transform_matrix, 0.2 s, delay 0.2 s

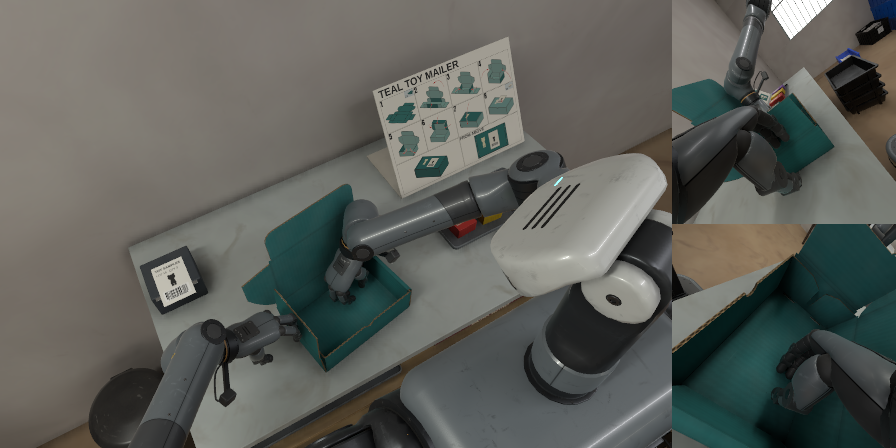R 517 -23 23, 6 -30 -95, -15 94 -30, 22, tips 16 27 123, 25 65 124, 6 66 125, -13 40 67. L 437 195 112, 6 -27 -96, -16 95 -28, 51, tips 17 -13 124, 27 -81 125, 6 -81 125, -13 -40 66. Base. Camera -31 251 1074, 56 -25 -79, -48 -87 -7
right matrix: -0.986 -0.154 0.059 0.517 -0.164 0.940 -0.299 -0.023 -0.009 -0.305 -0.952 0.023; gripper: 0.022; thumb: 0.016 0.027 0.123; index: 0.025 0.065 0.124; middle: 0.006 0.066 0.125; ring: -0.013 0.040 0.067
left matrix: -0.985 -0.163 0.063 0.437 -0.174 0.946 -0.272 0.195 -0.016 -0.278 -0.960 0.112; gripper: 0.051; thumb: 0.017 -0.013 0.124; index: 0.027 -0.081 0.125; middle: 0.006 -0.081 0.125; ring: -0.013 -0.040 0.066
base: 0.000 0.000 0.000

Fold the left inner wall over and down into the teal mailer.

right matrix: -0.987 -0.152 0.054 0.515 -0.162 0.936 -0.311 -0.026 -0.004 -0.316 -0.949 0.008; gripper: 0.039; index: 0.028 0.099 0.124; middle: 0.006 0.067 0.125; ring: -0.013 0.039 0.067
left matrix: -0.986 -0.150 0.079 0.442 -0.169 0.907 -0.386 0.167 -0.014 -0.393 -0.919 0.108; gripper: 0.031; thumb: 0.016 -0.015 0.123; index: 0.026 -0.079 0.125; middle: 0.006 -0.079 0.125
